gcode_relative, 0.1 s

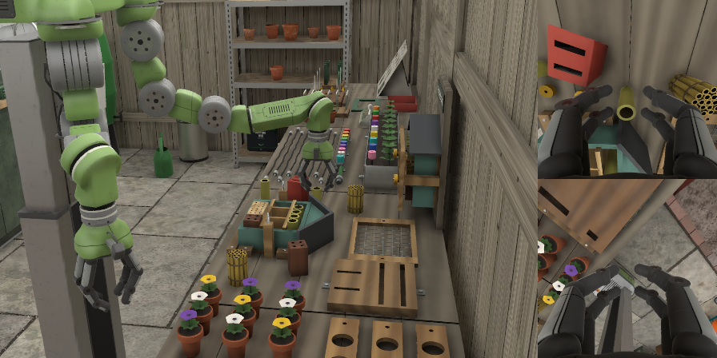R 293 -573 208, 1 1 -100, -71 -70 -1, 20, tips 19 -18 147, 18 18 147, -18 18 146, -18 -18 147. L 561 323 83, 0 0 -100, 100 0 0, 42, tips 18 29 147, 18 -29 147, -18 -29 147, -18 29 146. Base. Camera 753 -1432 771, -18 92 -35, 98 18 -3

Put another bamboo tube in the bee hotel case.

T1 G91 G1 X0.0 Y0.0 Z0.0 A0.0 B0.0 C0.0 S20.1
T2 G91 G1 X0.0 Y0.0 Z0.0 A0.0 B0.0 C0.0 S37.7
T2 M100 (thumb) 0.0 -2.6 0.0
T2 M100 (index) 0.0 3.2 0.0
T2 M100 (middle) 0.0 3.2 0.1
T2 M100 (ring) 0.0 -2.2 0.0
